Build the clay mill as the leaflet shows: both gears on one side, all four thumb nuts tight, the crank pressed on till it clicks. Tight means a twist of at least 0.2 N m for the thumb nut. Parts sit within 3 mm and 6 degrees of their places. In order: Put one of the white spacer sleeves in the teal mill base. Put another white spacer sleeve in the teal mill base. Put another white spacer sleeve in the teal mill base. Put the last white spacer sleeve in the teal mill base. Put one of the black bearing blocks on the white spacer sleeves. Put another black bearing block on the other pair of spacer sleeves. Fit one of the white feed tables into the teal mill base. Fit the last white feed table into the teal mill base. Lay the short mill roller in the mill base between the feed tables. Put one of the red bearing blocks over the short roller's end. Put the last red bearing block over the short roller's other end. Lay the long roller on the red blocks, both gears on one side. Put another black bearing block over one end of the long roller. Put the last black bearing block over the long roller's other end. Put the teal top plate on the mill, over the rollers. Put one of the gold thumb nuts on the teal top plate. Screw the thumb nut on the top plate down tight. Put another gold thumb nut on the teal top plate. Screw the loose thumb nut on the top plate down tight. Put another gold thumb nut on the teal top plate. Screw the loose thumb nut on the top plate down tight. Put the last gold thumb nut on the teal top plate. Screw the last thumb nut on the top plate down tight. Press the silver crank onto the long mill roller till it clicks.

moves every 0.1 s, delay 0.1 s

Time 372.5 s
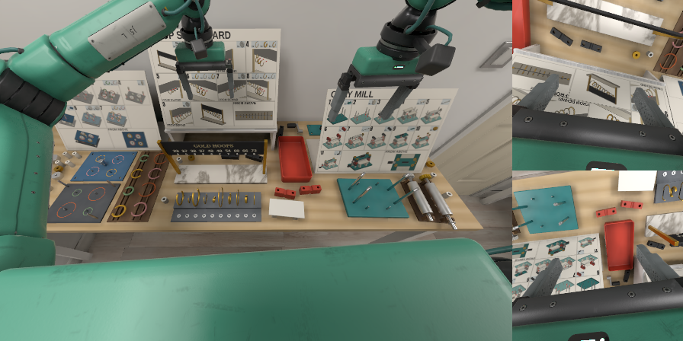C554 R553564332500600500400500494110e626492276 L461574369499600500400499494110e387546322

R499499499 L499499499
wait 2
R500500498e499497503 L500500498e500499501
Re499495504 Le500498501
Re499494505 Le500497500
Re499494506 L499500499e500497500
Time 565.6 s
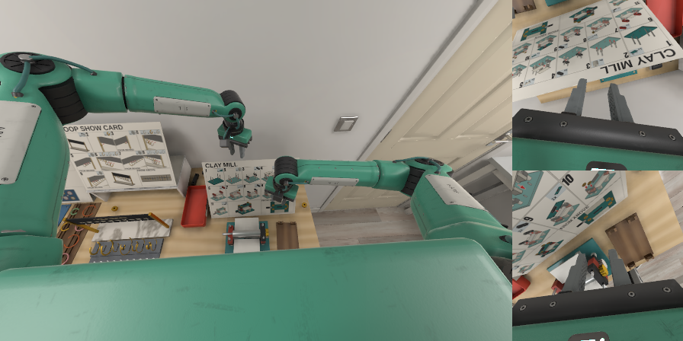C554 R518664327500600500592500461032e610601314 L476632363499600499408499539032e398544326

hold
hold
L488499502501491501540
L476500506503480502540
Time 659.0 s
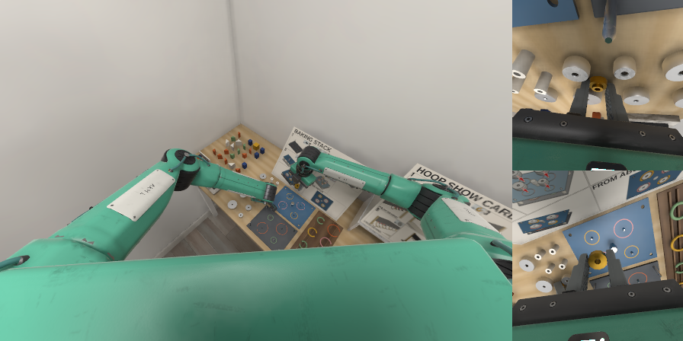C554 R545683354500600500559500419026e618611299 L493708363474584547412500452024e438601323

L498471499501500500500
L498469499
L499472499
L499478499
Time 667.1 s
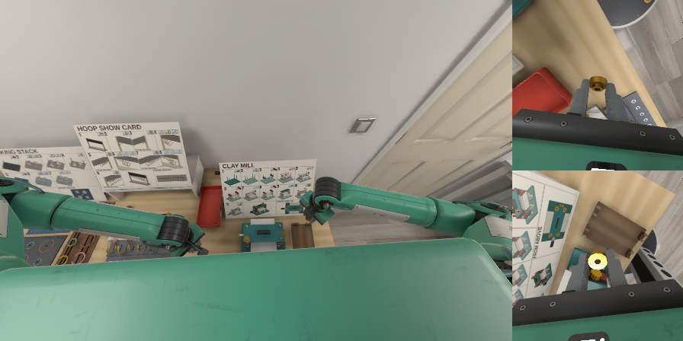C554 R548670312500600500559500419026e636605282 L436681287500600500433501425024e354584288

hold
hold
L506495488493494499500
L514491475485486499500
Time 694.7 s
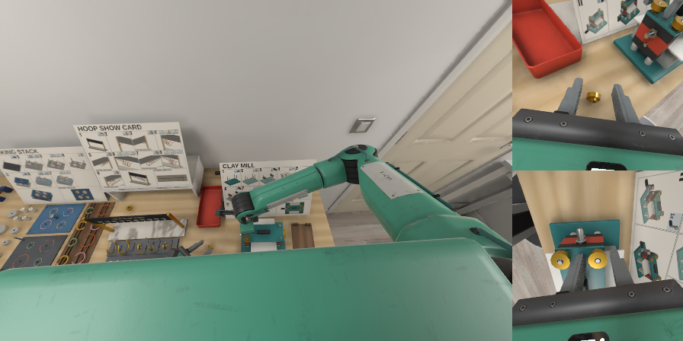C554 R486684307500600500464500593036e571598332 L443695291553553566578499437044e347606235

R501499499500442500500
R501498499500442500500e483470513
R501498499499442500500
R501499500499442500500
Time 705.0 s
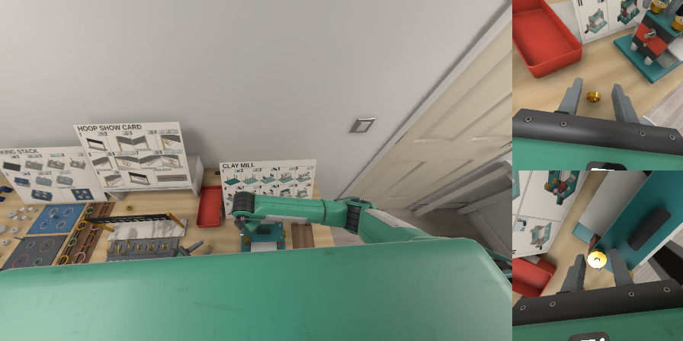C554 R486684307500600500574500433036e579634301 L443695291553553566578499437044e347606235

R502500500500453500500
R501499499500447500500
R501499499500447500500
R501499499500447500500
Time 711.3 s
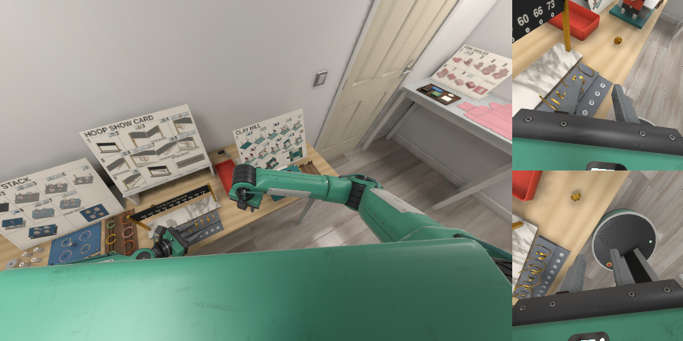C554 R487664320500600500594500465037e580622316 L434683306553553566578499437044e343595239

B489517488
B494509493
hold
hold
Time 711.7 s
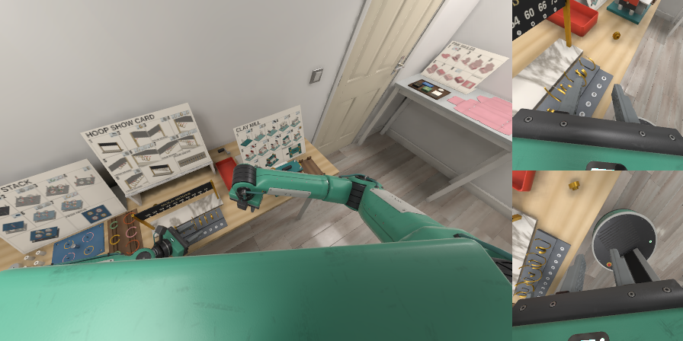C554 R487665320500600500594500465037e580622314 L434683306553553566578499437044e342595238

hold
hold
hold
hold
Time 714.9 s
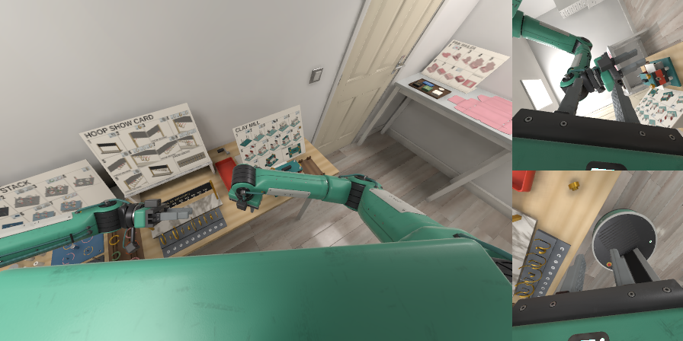C554 R487664319500600500594500465037e579622314 L444630299598519504483575564044e335572240

L483520487524522518500
L477521491523522520500
L470522496522521521500
L466522499522521521500
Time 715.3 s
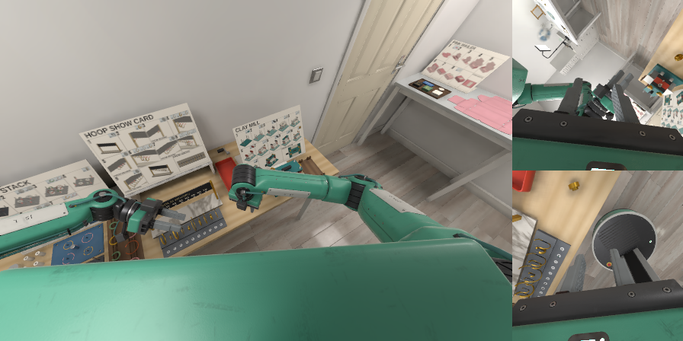C554 R487664319500600500594500465037e579622314 L432641295585551484493541591044e335570240

L462521503521521522500
L459520506520521522500
L456519509520521523500
L454517512520521524500
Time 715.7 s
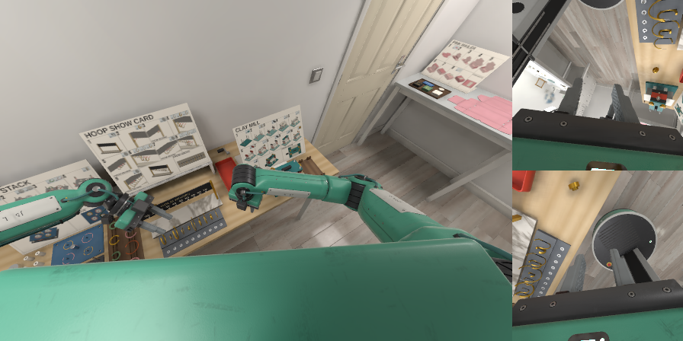C554 R487664319500600500594500465037e579622314 L416649298561577481511516598044e334567240

L450514518519520525500
L446510523519519526500
L444506529518518526500
L443503532517517527500
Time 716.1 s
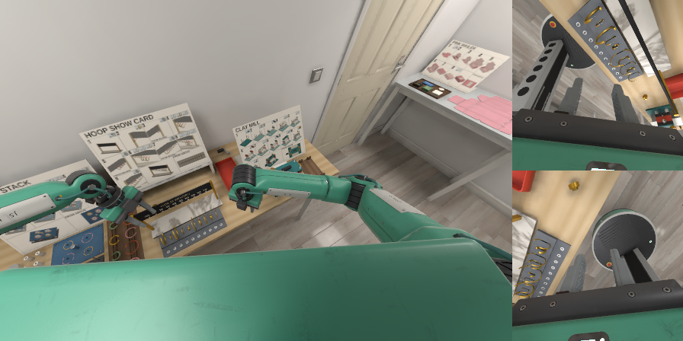C554 R487664319500600500594500465037e579622314 L393654308525596492536498593044e334565239

L442501534517517527500
L443501535517517526500e500498504
L445507534517516526500
L451516532516514523500
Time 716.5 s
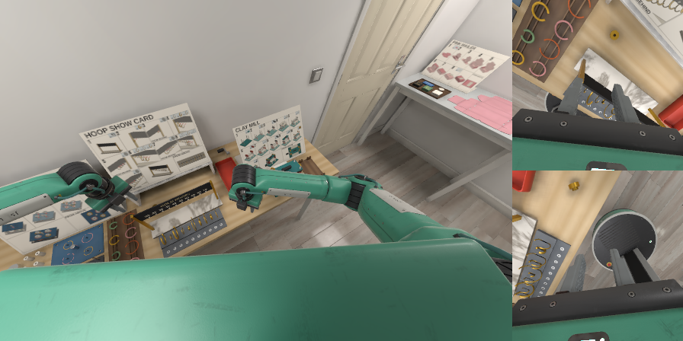C554 R487664319500600500594500465037e579622314 L368655323488598515559495581044e334565240

L470534521510509515500
L490547513504504507500
L505549512
L512543516501501501500
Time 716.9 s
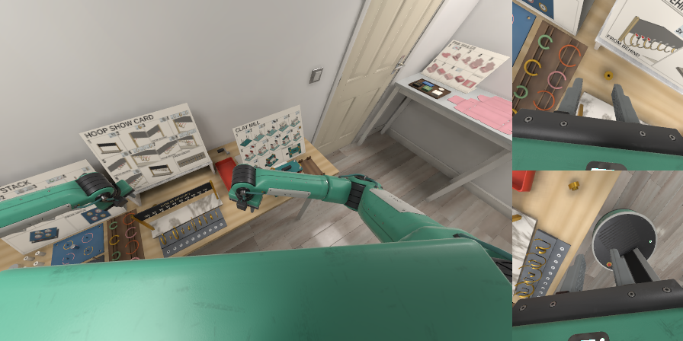C554 R487665319500600500594500465037e579622314 L361674332476594525566497575044e336573247

L514539519e511527531
L514535519
L509520512
hold
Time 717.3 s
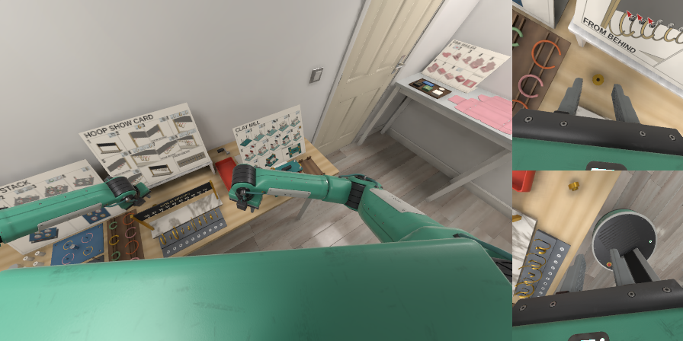C554 R487664319500600500594500465037e579622314 L365686339476594525566497575044e340583257

L501499498
hold
hold
hold
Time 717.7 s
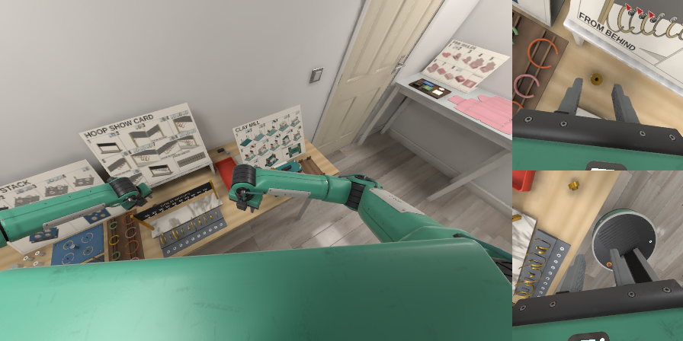C554 R487664319500600500594500465037e579622314 L365686339476594525566497575044e340583258

L505509506
L507518511
L506514509
L503504503
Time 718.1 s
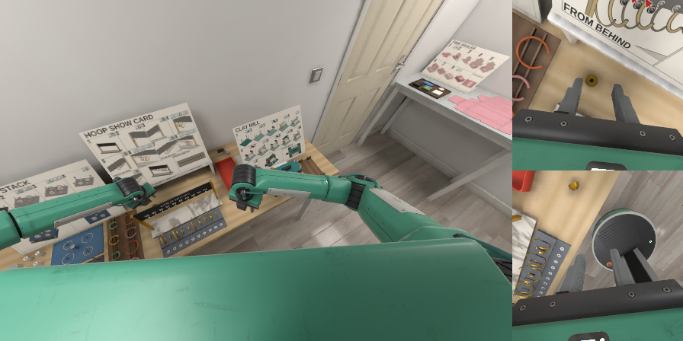C554 R487664319500600500594500465037e579622314 L366692342476594525566497575044e343587261

hold
hold
hold
hold
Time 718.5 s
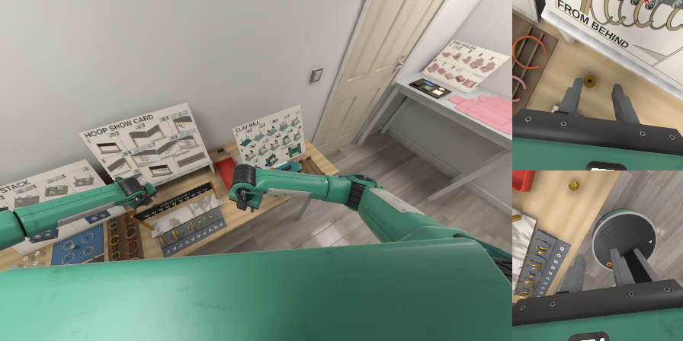C554 R487664319500600500594500465037e579622314 L366692342476594525566497575044e343587262

L501498499
L500498499
hold
L501498499
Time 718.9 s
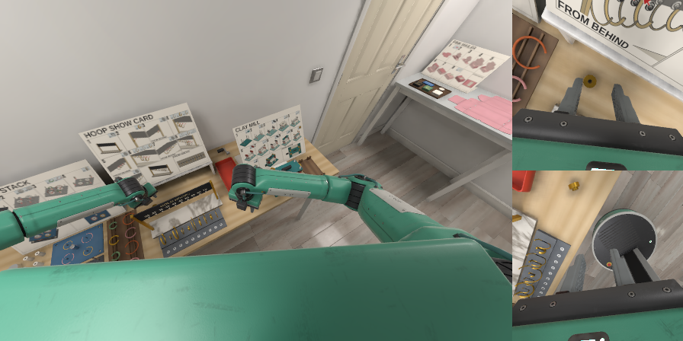C554 R487664319500600500594500465037e579622314 L366692342476594525566497575044e342587261

hold
hold
L500510498
L499521497500499500500
L498527496
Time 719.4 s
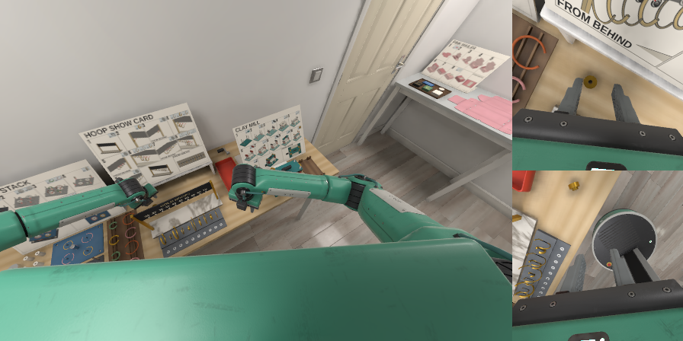C554 R487664319500600500594500465037e579622314 L366697342476594525566497575044e343589262

L497526498
L497524498
L498521498
L499513498e505506506
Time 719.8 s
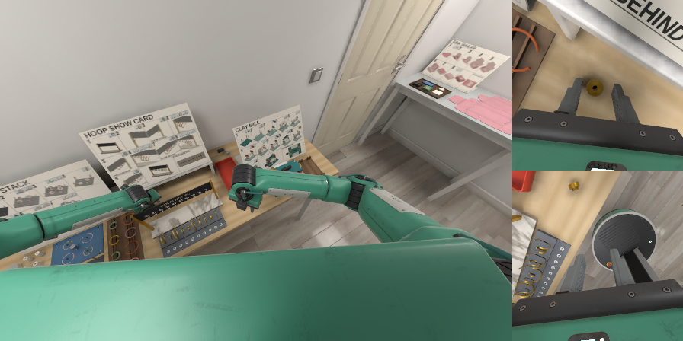C554 R487664319500600500594500465037e579622314 L364707341476594525566497575044e346595264

L500506498
hold
hold
L501498499500500500460
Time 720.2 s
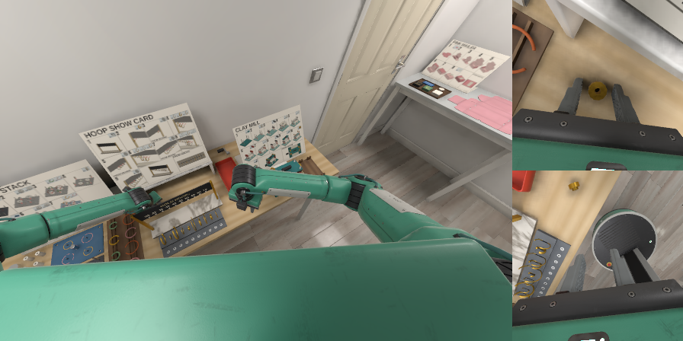C554 R487664319500600500594500465037e579622314 L364709341476594525566497575044e347596265

L501499499500500500460
L501499499500500500460
L501499499500500500473
hold
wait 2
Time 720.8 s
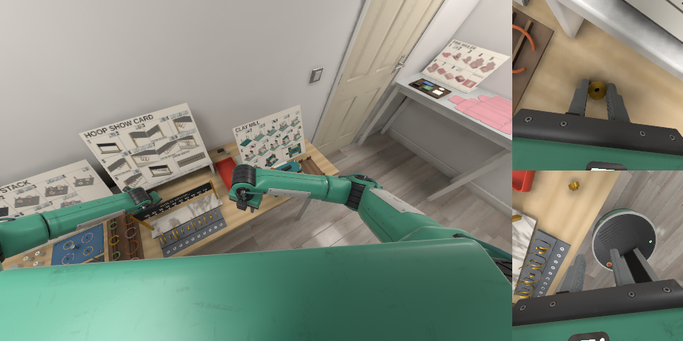C554 R487664319500600500594500465037e579622314 L364709341476594525566497575026e347595265

hold
L502489500
L503478500
L504470500
L506469500500501500500
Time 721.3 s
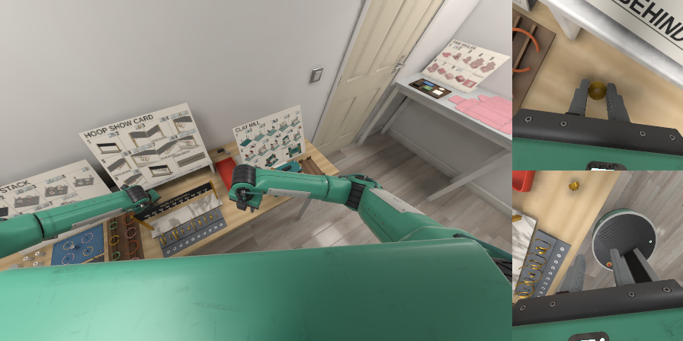C554 R487664319500600500594500465037e579622314 L365700341476594525566497575026e345592263

L505472500
L504478500500500500500
L503487500
hold
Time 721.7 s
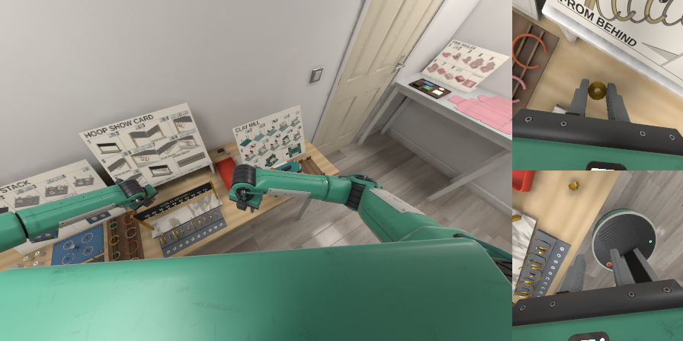C554 R487664319500600500594500465037e579622314 L366693341476594525566497575026e343588261

hold
L505483498
L509467497
L509456496e492479494
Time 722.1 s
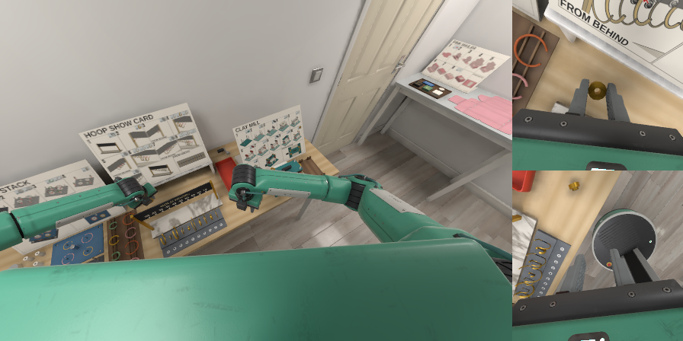C554 R487664319500600500594500465037e579622314 L368684341476594525566497575026e341585259

L506454497
L498457501
L490466503
L491480502
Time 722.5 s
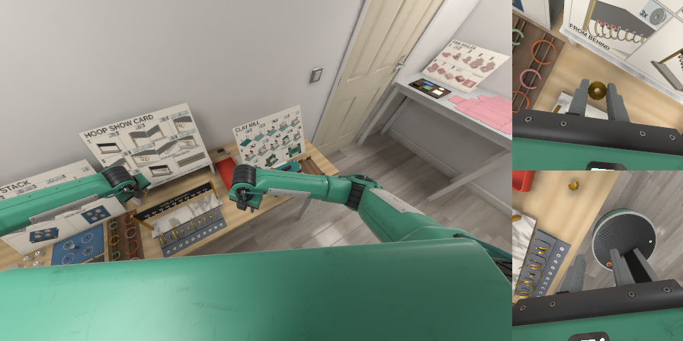C554 R487664319500600500594500465037e579622314 L367669341476594525566497575026e338577255

hold
hold
hold
hold
hold
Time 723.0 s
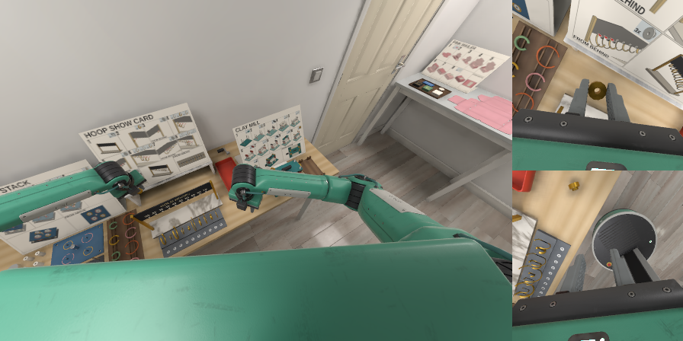C554 R487664319500600500594500465037e579622314 L366668342476594525566497575026e338576255

L501499498
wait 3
B501498501
B504494504
B508487508
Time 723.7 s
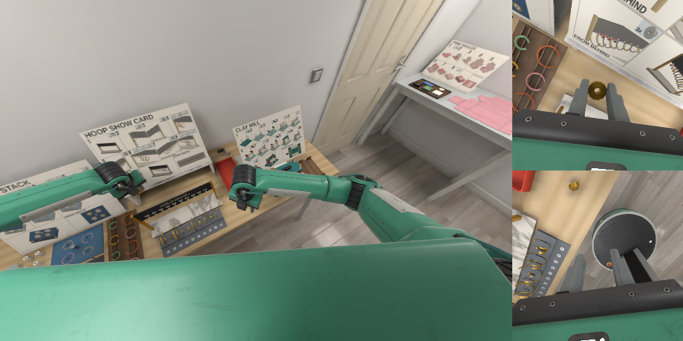C554 R487664319500600500594500465037e579622314 L366668342476594525566496575026e339576255

B513479512
B518472517
L504498500 B522466521
B525460524
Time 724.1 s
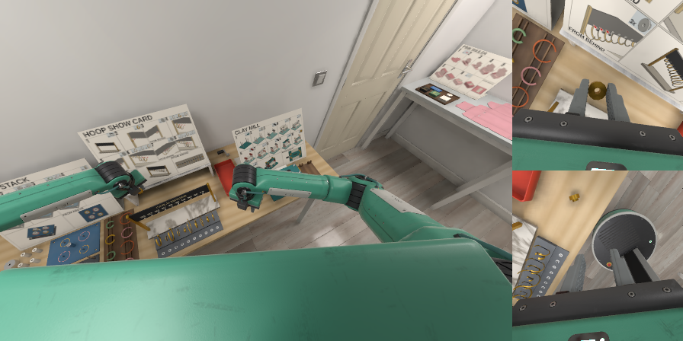C554 R487664320500600500594500465037e580622314 L367668342476594525566497575026e338576256

B529454527
B532450530
B535446532
B537444534
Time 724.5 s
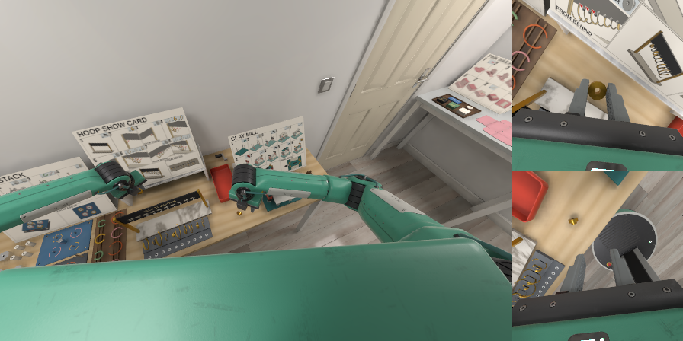C554 R487664320500600500594500465037e577622311 L367668342476594525566497575026e336576255

B539441536
B540440537
B539439536
B539440536
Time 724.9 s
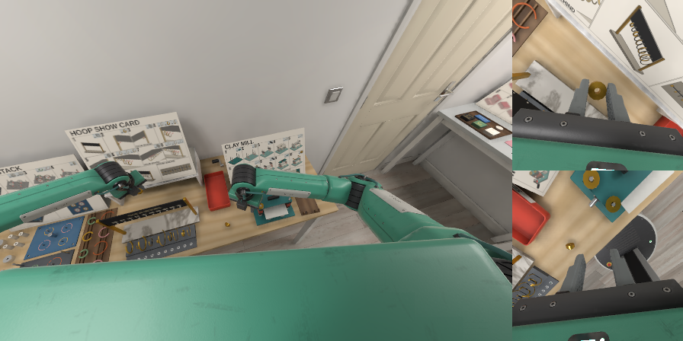C554 R487664319500600500594500465037e577622311 L366668341476594525566497575026e335576255

B538441536
B537444534
B535446532
B533450530
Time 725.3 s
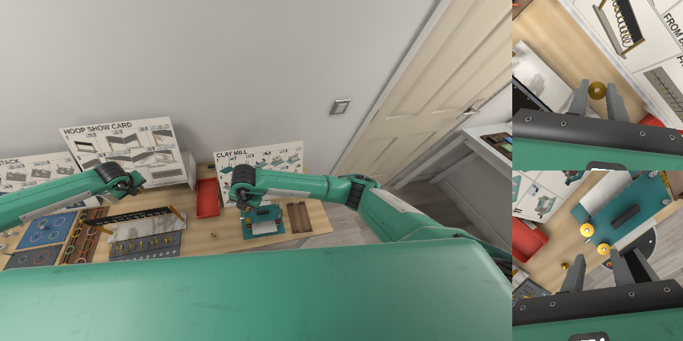C554 R486664319500600500594500465037e576622311 L366668341476594525566497575026e335576255

B529455527
B525461524
B522466521
B518472517
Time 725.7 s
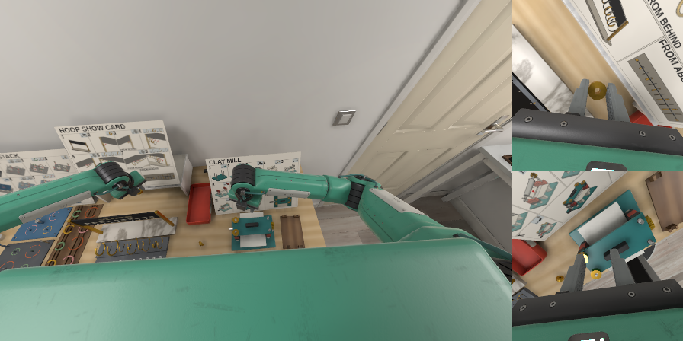C554 R486664319500600500594500465037e578622314 L366668341476594525566497575026e337576254

B513479512
B508486508
hold
hold
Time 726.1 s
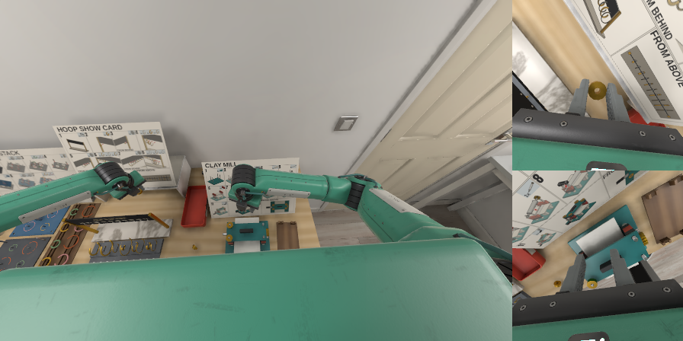C554 R486664319500600500594500465037e578622313 L366668341476594525566497575026e337576254

hold
hold
hold
hold
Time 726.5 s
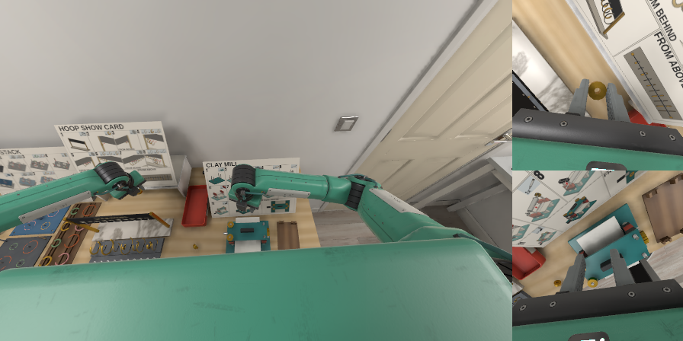C554 R487664319500600500594500465037e579622314 L366668341476594525566497575026e338576255

hold
hold
hold
hold
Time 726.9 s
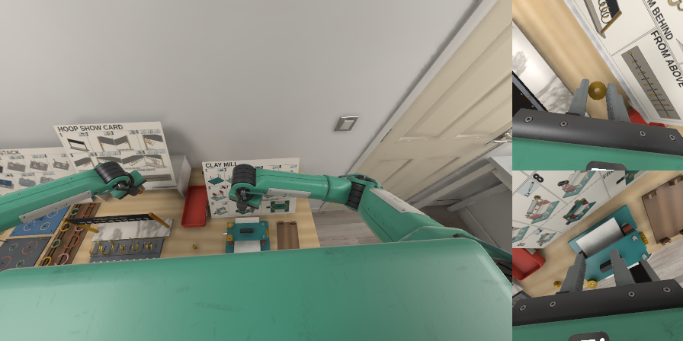C554 R487664319500600500594500465037e579622314 L366668341476594525566497575026e338576255

hold
Re500495505
Re502482515
Re502471523
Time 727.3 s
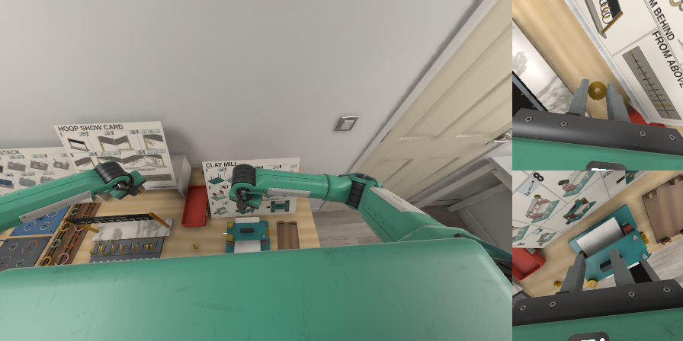C554 R487664319500600500594500465037e579619317 L366668341476594525566497575026e338576255

Re501465525
Re500464524
Re498463523
Re496463521
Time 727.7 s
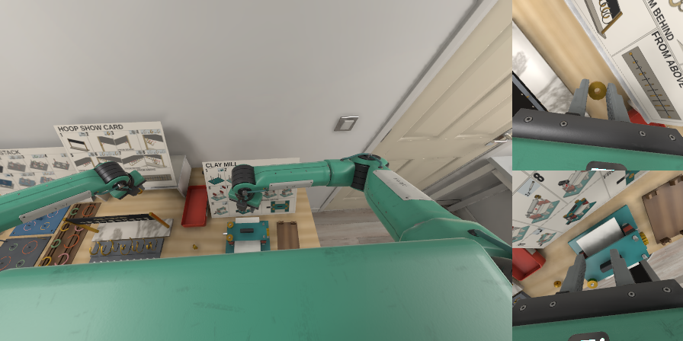C554 R487664319500600500594500465037e579604327 L366668341476594525566497575026e338576255

Re493461520
Re491460519
R502499499e490461517
Re492472511
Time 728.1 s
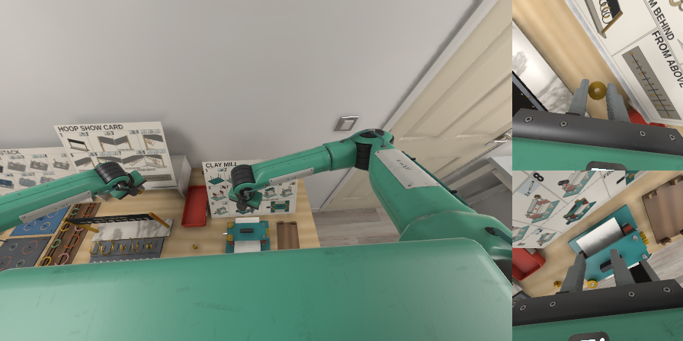C554 R487664319500600500594500465037e576588335 L366668341476594525566497575026e338576254

hold
hold
hold
R488499493497502501507
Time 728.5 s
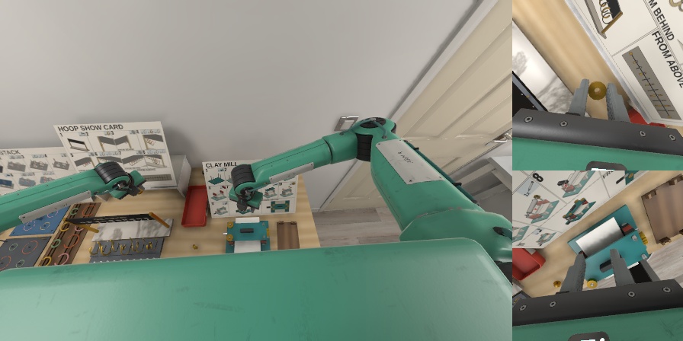C554 R487664319500600500594500465037e575585336 L366668341476594525566497575026e338576255

R474499487494504503500
R460500481491505504500
R452501478489506506500
R448505475487507507500
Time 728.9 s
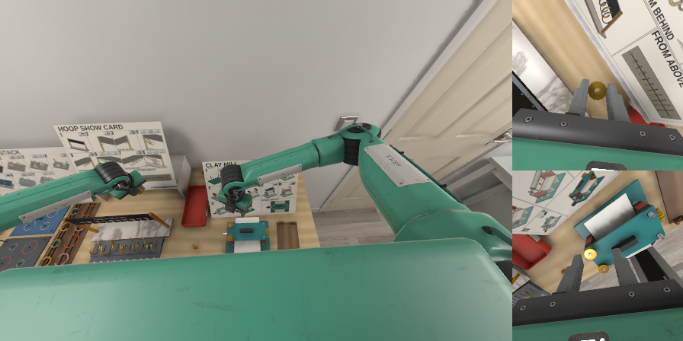C554 R471665312494599488591500459044e565591335 L366668341476594525566497575026e338576254

R449510475487507507500e466525490
R452517476487507507500
R454524478488507508500
R456530480488507509500
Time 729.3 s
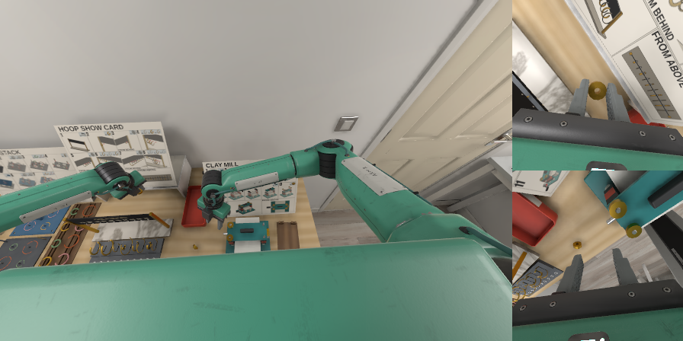C554 R450672302483594470586500449044e551604329 L366668341476594525566497575026e338576255

R459533481488507509500
R461535482489507508500
R464533483490507508500
R470527486492505507500
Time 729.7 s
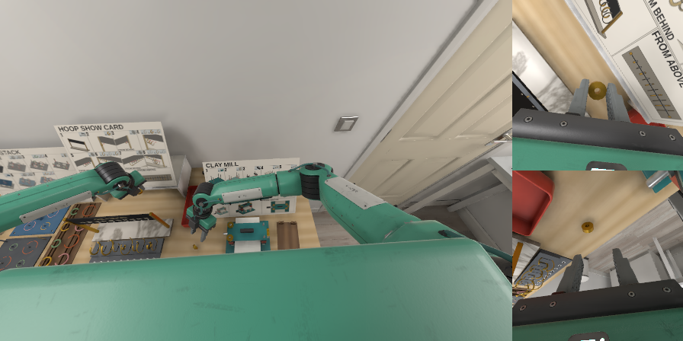C554 R433686295469585457581500441044e541618318 L367668341476594525566497575026e338576255

R479520490494504505500
R490510495
R499503498
hold
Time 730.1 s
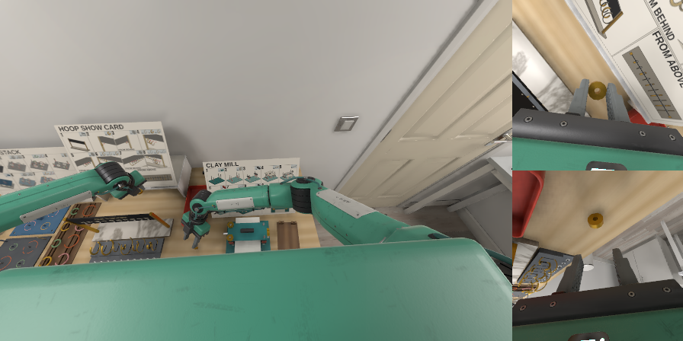C554 R427692292464581453579500439044e537623313 L367668341476594525566497575026e338576255

hold
hold
hold
R501511499
R502523498
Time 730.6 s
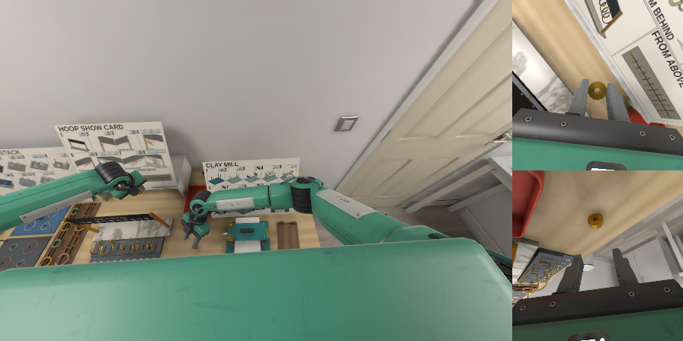C554 R427693292464581454579500438044e537623312 L367668341476594525566497575026e338576255

R503529497
R503527498500500501500
R502525499
R502521499
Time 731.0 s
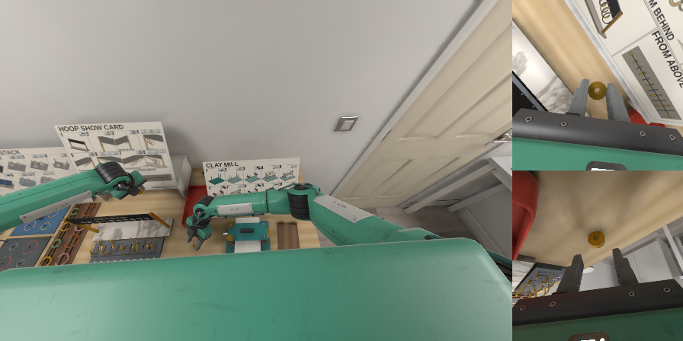C554 R428704292464581453579500439044e535628307 L367668341476594525566497575026e338576255

R501513499
R501505499
hold
R501500500
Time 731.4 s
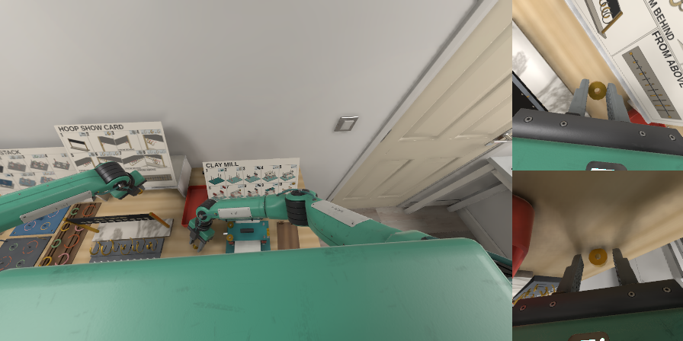C554 R428709292464581453579500439044e534629305 L367668341476594525566497575026e338576255

R501499499500500500460
R501499499500500500460
R501499499500500500460
R501499500501500500476
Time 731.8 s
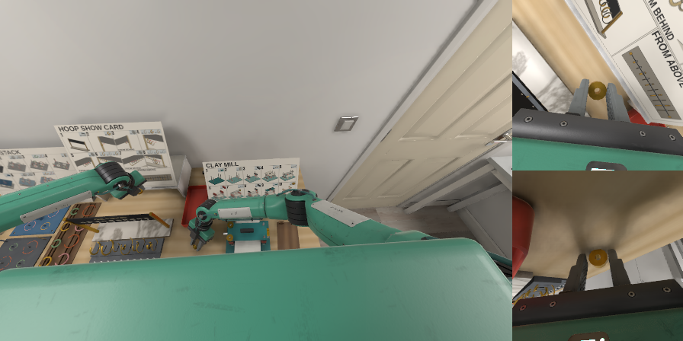C554 R428709292464581453579500439024e533629305 L367668341476594525566497575026e338576255

hold
R501499499500500500500
hold
hold
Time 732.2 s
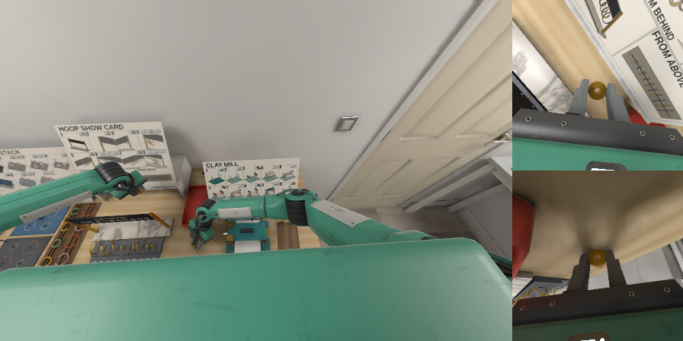C554 R428709292464581453579500439024e533629305 L367668341476594525566497575026e338576255

R501489499
R502479498
R502471499
R502469498
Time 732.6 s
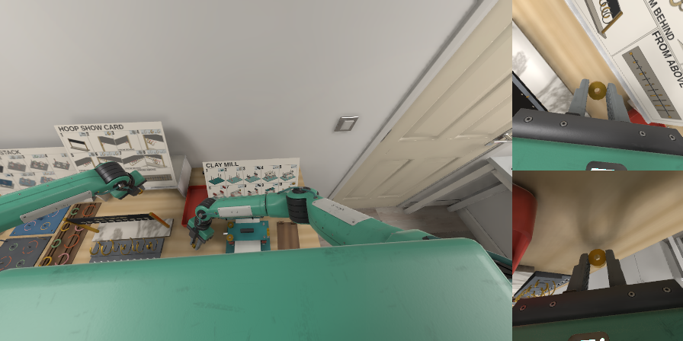C554 R428704292464581454579500438024e536627309 L367668341476594525566497575026e338576255

R502472499
R501478499
R501487499
hold
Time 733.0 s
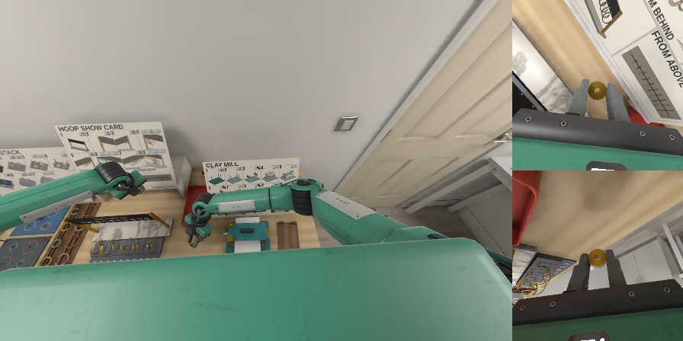C554 R428693292464581454579500438024e538624313 L367668341476594525566497575026e338576255

hold
R501499499
R502498499501499500500
R506494500503491501500
R511490501507482503500
